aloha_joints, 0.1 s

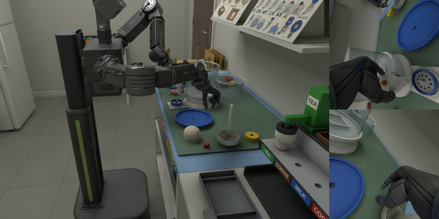R joints 119 69 -122 119 74 -50 38, 503 -257 130, 0 0 -100, 95 32 0, 9, tips 13 24 105, 13 55 105, 6 36 62, -8 34 55, -18 34 49. L joints 135 10 -126 132 64 -64 86, 421 27 144, 25 40 -88, -84 54 1, 24, tips 13 -12 104, 13 -62 105, 6 -36 61, -8 -33 54, -18 -33 49. Torso joints 639. Base. Camera 173 -1239 603, 12 89 -43, 99 -13 -1
[2.356, 0.166, -2.198, 2.299, 1.117, -1.109, 1.505, 0.30, 0.013, -0.012, 0.104, 0.013, -0.062, 0.105, 0.006, -0.036, 0.061, -0.008, -0.033, 0.054, -0.018, -0.033, 0.049, 2.074, 1.210, -2.127, 2.082, 1.296, -0.865, 0.657, 0.11, 0.013, 0.024, 0.105, 0.013, 0.055, 0.105, 0.006, 0.036, 0.062, -0.008, 0.034, 0.055, -0.018, 0.034, 0.049, 0.639, 0.000, 0.000, 0.000]

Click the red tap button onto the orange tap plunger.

[2.327, 0.143, -2.156, 2.271, 1.188, -1.201, 1.551, 0.27, 0.013, -0.015, 0.104, 0.013, -0.061, 0.105, 0.006, -0.036, 0.062, -0.008, -0.034, 0.055, -0.017, -0.033, 0.050, 2.076, 1.212, -2.127, 2.085, 1.295, -0.866, 0.659, 0.12, 0.013, 0.023, 0.105, 0.013, 0.055, 0.105, 0.006, 0.036, 0.063, -0.008, 0.034, 0.055, -0.018, 0.034, 0.049, 0.639, 0.000, 0.000, 0.000]
